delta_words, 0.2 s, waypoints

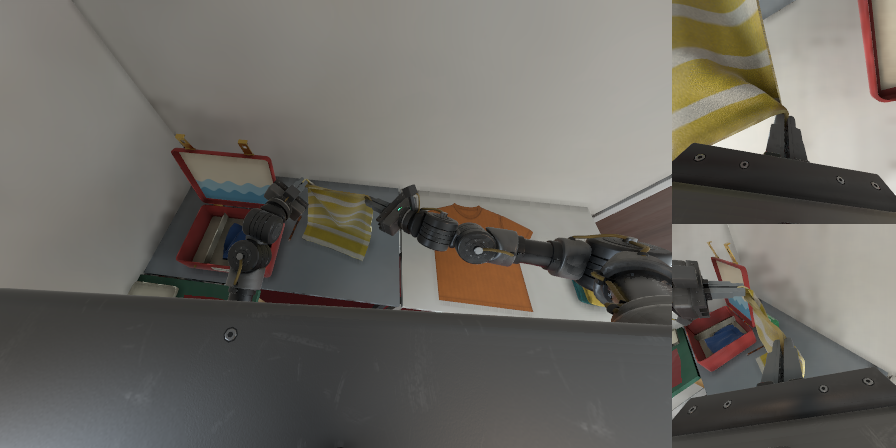R 102 545 375, -64 39 67, 69 -9 72, 3. L -105 543 444, 35 30 89, -75 -48 46, 3. Base. Head 3 61. Camera 863, 0 88 48, 100 0 0

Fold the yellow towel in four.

R right 8 down 22 away 20 tipright 2 close 3 L right 7 down 21 away 20 tipnear 2 ccw 1 tipleft 1 close 2 B500500500
